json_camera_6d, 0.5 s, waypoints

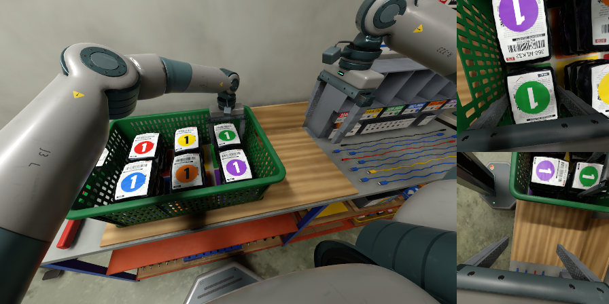R 289 -84 472, 0 69 72, -19 -71 68, 128. L -6 -57 697, 0 70 72, -98 14 -13, 119. Base. Head -18 46. Camera 595, 0 -69 -72
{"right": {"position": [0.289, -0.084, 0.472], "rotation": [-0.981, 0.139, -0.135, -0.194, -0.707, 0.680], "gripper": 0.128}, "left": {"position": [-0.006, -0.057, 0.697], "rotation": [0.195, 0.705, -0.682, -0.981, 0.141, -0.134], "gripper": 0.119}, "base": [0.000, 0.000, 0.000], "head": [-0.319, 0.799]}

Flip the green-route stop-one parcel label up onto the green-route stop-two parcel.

{"right": {"position": [0.289, -0.084, 0.472], "rotation": [-0.981, 0.139, -0.136, -0.194, -0.707, 0.680], "gripper": 0.128}, "left": {"position": [-0.007, -0.058, 0.696], "rotation": [0.195, 0.704, -0.683, -0.981, 0.140, -0.136], "gripper": 0.128}, "base": [0.000, 0.000, 0.000], "head": [-0.316, 0.800]}
